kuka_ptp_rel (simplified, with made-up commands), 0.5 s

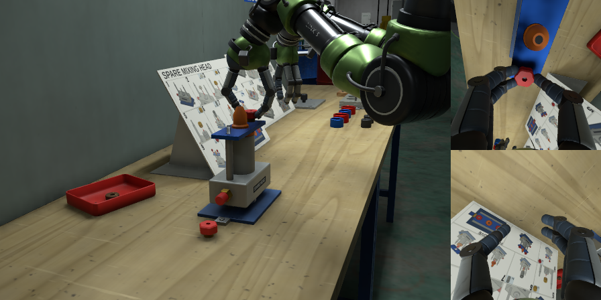R joints -9 18 96 -25 -82 -144, 615 -184 173, 0 0 -100, -86 52 0, 51, tips 0 -35 146, 12 33 147, -12 33 147. L joints -20 5 116 -28 -92 -141, 503 117 191, -1 -1 -100, 90 45 -1, 23, tips 0 20 145, 12 -20 146, -12 -20 146. Torso joints 719. Base. Camera -89 862 365, 64 -72 -26, -75 -66 -3

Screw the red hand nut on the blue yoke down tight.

R: PTP_REL {A1 -0.05, A2 0.03, A3 -0.04, A4 -0.05, A5 -0.01, A6 0.04}
R: GRIP(51.4)
L: PTP_REL {A1 3.63, A2 -1.89, A3 2.12, A4 14.68, A5 6.23, A6 -20.34}
L: GRIP(7.2)
L: SET_thumb({thumb_x 0.0, thumb_y -1.0, thumb_z -1.0})
L: SET_index({index_x 0.0, index_y 1.1, index_z -0.1})
L: SET_middle({middle_x 0.0, middle_y 1.2, middle_z -1.0})
